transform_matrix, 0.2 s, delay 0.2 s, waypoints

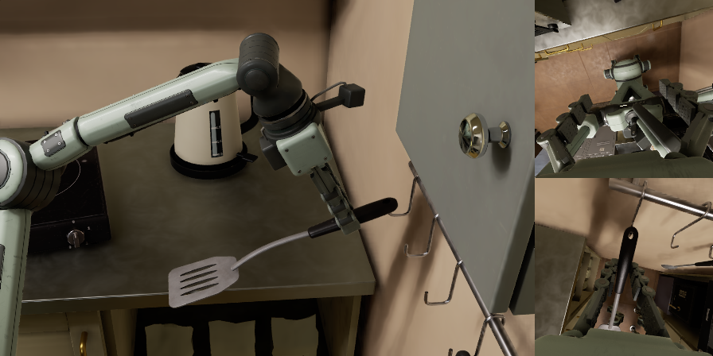R 275 -665 315, 2 -47 -88, -100 -3 0, 23. L 333 -1 365, 0 0 -100, 0 -100 0, 116. Camera -414 -486 842, 82 -9 -56, -10 -99 2
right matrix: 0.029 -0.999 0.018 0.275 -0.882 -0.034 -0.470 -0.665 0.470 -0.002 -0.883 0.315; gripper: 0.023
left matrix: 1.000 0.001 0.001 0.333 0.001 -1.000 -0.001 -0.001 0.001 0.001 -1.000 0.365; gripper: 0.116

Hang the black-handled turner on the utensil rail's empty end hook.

right matrix: 0.032 -0.999 0.014 0.276 -0.852 -0.034 -0.523 -0.668 0.523 0.004 -0.852 0.300; gripper: 0.000
